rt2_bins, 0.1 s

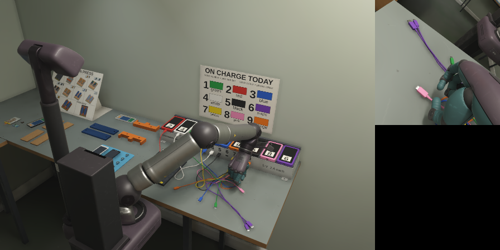R 484 -292 861, 0 0 -100, -100 9 0, 6, tips 17 32 106, 18 63 108, 6 44 75, -10 41 66, -21 39 59. Base. Camera -622 -645 1802, 76 43 -49, 49 -87 0

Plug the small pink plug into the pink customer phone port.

0 127 129 126 127 127 115 240 128 128 128 128 128 128 128 128 128 128 128 128 128 128 128 128 128 128
